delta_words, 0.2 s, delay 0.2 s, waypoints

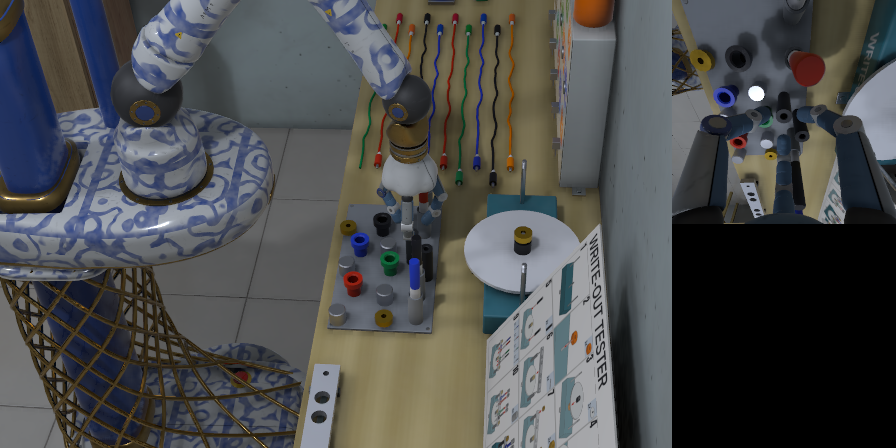R 35 1211 1289, 0 100 0, 77 0 -63, 35, tips 0 -26 147, 22 13 147, -22 12 146. Base. Camera 1302, -5 68 73, 100 7 0

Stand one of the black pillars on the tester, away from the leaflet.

R down 4 tipaway 0 open 1t500500500i500500500m500500500 B500500500
